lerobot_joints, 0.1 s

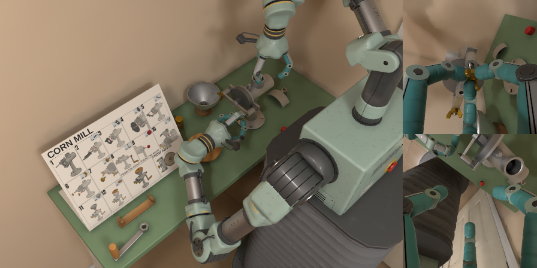R joints 118 24 -91 116 -97 107 -40, 370 -59 339, 0 0 -100, 13 -99 0, 68, tips 0 -42 146, 37 21 146, -36 21 147. L joints 14 26 -23 110 -90 71 140, 393 7 161, 1 -100 0, -72 -1 -69, 10, tips 0 16 133, 9 -5 133, -11 -6 132. Torso joints 383. Base. Camera -194 713 1227, 46 -41 -79, -66 -75 0
{"right_j1.pos": 118.2, "right_j2.pos": 24.0, "right_j3.pos": -90.8, "right_j4.pos": 116.1, "right_j5.pos": -96.7, "right_j6.pos": 107.2, "right_j7.pos": -40.1, "right_grip.pos": 48, "right_thumb_x.pos": 0.0, "right_thumb_y.pos": -41.9, "right_thumb_z.pos": 146.5, "right_index_x.pos": 36.8, "right_index_y.pos": 21.3, "right_index_z.pos": 146.4, "right_middle_x.pos": -36.4, "right_middle_y.pos": 21.1, "right_middle_z.pos": 146.8, "left_j1.pos": 13.9, "left_j2.pos": 26.4, "left_j3.pos": -23.3, "left_j4.pos": 109.8, "left_j5.pos": -90.1, "left_j6.pos": 71.1, "left_j7.pos": 139.5, "left_grip.pos": 7, "left_thumb_x.pos": 0.0, "left_thumb_y.pos": 15.7, "left_thumb_z.pos": 132.6, "left_index_x.pos": 9.5, "left_index_y.pos": -5.2, "left_index_z.pos": 132.7, "left_middle_x.pos": -10.9, "left_middle_y.pos": -5.9, "left_middle_z.pos": 131.6, "t1.pos": 383.4, "forward.pos": 0.0, "left.pos": 0.0, "turn_left.pos": 0.0}

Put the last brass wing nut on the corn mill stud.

{"right_j1.pos": 118.2, "right_j2.pos": 24.0, "right_j3.pos": -90.8, "right_j4.pos": 116.1, "right_j5.pos": -96.7, "right_j6.pos": 107.2, "right_j7.pos": -40.1, "right_grip.pos": 48, "right_thumb_x.pos": 0.0, "right_thumb_y.pos": -42.2, "right_thumb_z.pos": 146.3, "right_index_x.pos": 36.5, "right_index_y.pos": 21.2, "right_index_z.pos": 146.3, "right_middle_x.pos": -36.2, "right_middle_y.pos": 20.9, "right_middle_z.pos": 146.1, "left_j1.pos": 14.1, "left_j2.pos": 25.8, "left_j3.pos": -23.8, "left_j4.pos": 110.4, "left_j5.pos": -91.2, "left_j6.pos": 70.0, "left_j7.pos": 141.4, "left_grip.pos": 0, "left_thumb_x.pos": 0.0, "left_thumb_y.pos": 12.0, "left_thumb_z.pos": 130.7, "left_index_x.pos": 8.3, "left_index_y.pos": -2.2, "left_index_z.pos": 131.4, "left_middle_x.pos": -9.3, "left_middle_y.pos": -3.4, "left_middle_z.pos": 130.1, "t1.pos": 383.4, "forward.pos": 0.0, "left.pos": 0.0, "turn_left.pos": 0.0}
